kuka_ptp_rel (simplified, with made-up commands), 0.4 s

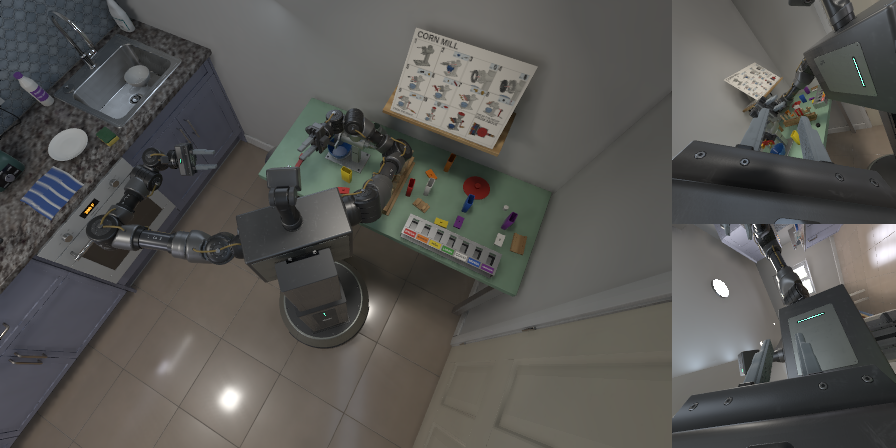R joints 55 41 -38 118 -39 58 1, 358 -100 370, -58 80 13, -22 0 -98, 32. L joints 118 70 -119 115 22 64 -121, 394 223 430, -32 -95 0, -64 21 -74, 41. Torso joints 747. Base. Camera -421 -53 1489, 38 -7 -92, -29 -96 -5

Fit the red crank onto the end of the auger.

R: PTP_REL {A1 11.29, A2 -9.60, A3 -11.21, A4 -12.58, A5 -9.92, A6 1.41, A7 2.25}
R: GRIP(37.7)
L: PTP_REL {A1 -0.05, A2 0.00, A3 0.01, A4 -0.07, A5 0.06, A6 0.06, A7 0.03}
